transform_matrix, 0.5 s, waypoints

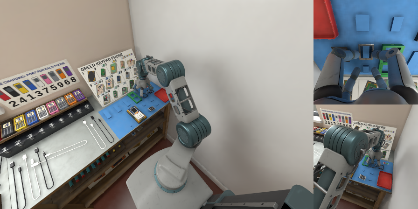R 635 -174 28, 17 3 -99, 57 81 12, 53, tips 0 -36 158, 36 0 158, 0 36 157, -36 0 158. Base. Camera 4 119 667, 54 -37 -76, -57 -82 0
matrix: -0.802 0.573 0.169 0.635 0.585 0.811 0.027 -0.174 -0.122 0.120 -0.985 0.028; gripper: 0.053; thumb: 0.000 -0.036 0.158; index: 0.036 0.000 0.158; middle: 0.000 0.036 0.157; ring: -0.036 0.000 0.158
base: 0.000 0.000 0.000

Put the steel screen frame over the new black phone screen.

matrix: -0.802 0.573 0.169 0.634 0.585 0.810 0.027 -0.174 -0.122 0.120 -0.985 0.028; gripper: 0.042; thumb: 0.000 -0.030 0.158; index: 0.031 0.000 0.158; middle: 0.000 0.031 0.156; ring: -0.029 0.000 0.157
